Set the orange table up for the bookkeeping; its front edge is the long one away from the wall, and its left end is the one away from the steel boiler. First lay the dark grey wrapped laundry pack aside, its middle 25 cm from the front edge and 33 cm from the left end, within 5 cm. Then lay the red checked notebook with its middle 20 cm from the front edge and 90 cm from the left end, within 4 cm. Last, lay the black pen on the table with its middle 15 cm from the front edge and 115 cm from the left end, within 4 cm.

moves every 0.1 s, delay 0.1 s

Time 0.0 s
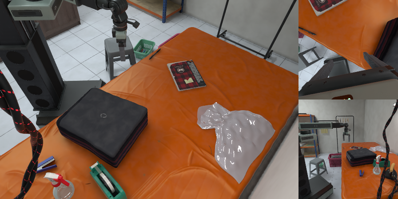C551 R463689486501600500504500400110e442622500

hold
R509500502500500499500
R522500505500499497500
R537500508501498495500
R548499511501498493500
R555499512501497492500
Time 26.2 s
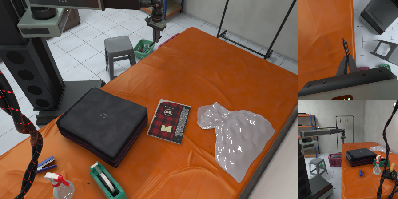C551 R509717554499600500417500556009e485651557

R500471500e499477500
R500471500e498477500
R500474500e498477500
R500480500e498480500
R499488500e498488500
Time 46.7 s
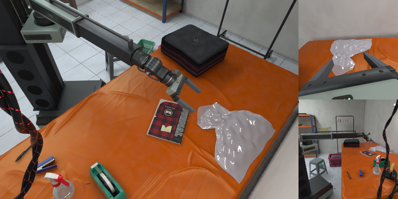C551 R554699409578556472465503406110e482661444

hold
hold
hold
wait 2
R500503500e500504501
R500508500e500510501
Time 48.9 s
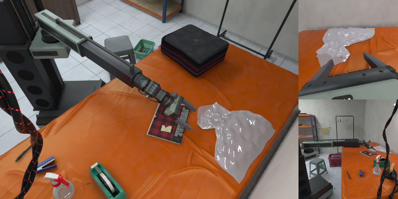C551 R554732407579556474469500405110e482694440

R500523500e499523500
R500519500e497523501
R499512500e498516501
R499505500e499506501
R500500500
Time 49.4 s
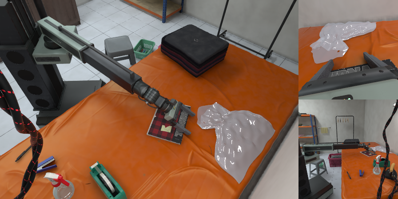C551 R554742407580555474469500405110e482706440

hold
hold
R496500501
R491500503500501500500
R485500504
R480500506500502500500
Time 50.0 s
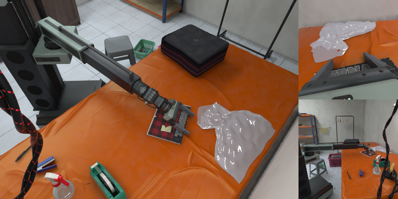C551 R552742407579555473468500405110e480706441

R474500509500504500500
R469500511500506500500
R464500513500506500500
R462501515500506500500
R461501516500507500500
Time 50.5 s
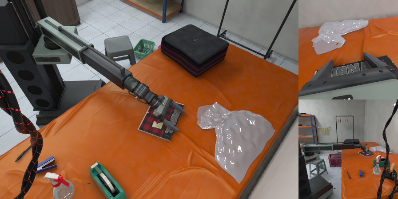C551 R538742412577554468461500408110e467706450

R462501517500507500500
R462501518500507500500
R462501518500507500500
R462501519500507501500
R463501519500507501500
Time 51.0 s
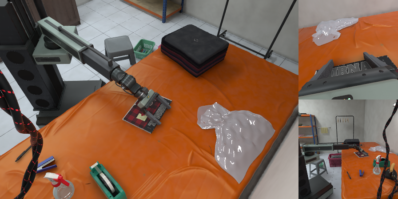C551 R517742421573554458450500413110e450706466

R463501519500508501500
R463501520500508500500
R464501521500508500500
R465501520500507501500
R471501516500506501500
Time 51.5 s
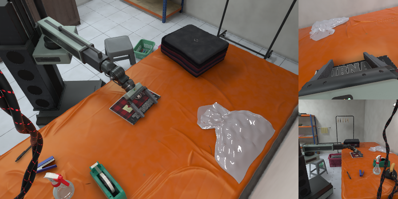C551 R498742431566554448439500421110e434706482

R479501512500505500500
R490501506
hold
hold
R500501500
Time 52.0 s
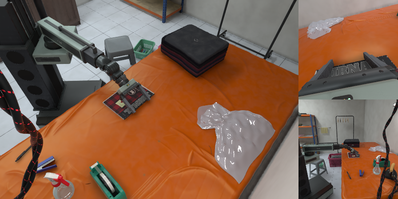C551 R488742437563554444433500426110e427706490

R500498500e500497499
R500492500e500490499
R500483500e500484499
R500477500e500479500
R500472500e499477501
R500472500e499477501
